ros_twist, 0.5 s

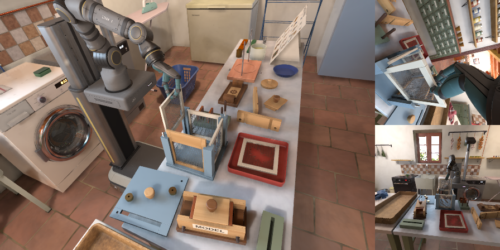R 510 -192 283, 4 -39 -92, 100 0 4, 1, tips 12 31 104, 20 45 106, 5 45 105. Base. Camera 831 -668 659, -37 64 -67, 90 42 -10

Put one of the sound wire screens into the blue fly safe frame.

twist: {linear: {x: 0.000, y: 0.000, z: -0.150}, angular: {x: 0.00, y: 0.00, z: 0.00}}
gripper: {position: 0.000}
thumb: {thumb_x: 0.000, thumb_y: 0.000, thumb_z: 0.000}
index: {index_x: 0.000, index_y: 0.000, index_z: 0.000}
middle: {middle_x: 0.000, middle_y: 0.000, middle_z: 0.000}
cmd_vel: {linear: {x: 0.000, y: 0.000}, angular: {z: 0.000}}
